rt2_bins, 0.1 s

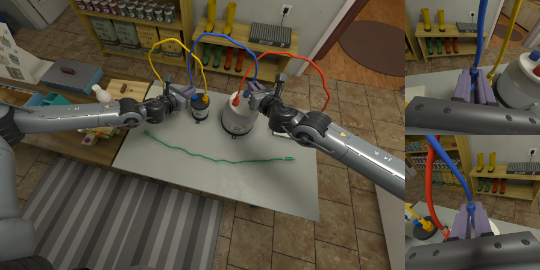R 686 -65 259, 84 41 -36, 44 -90 0, 14. L 649 178 205, 86 -34 -37, -36 -93 0, 14. Base. Camera 219 15 735, 41 11 -91, 25 -97 0

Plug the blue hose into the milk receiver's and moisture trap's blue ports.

0 128 128 128 128 128 128 255 128 128 128 128 128 128 255 128 128 128
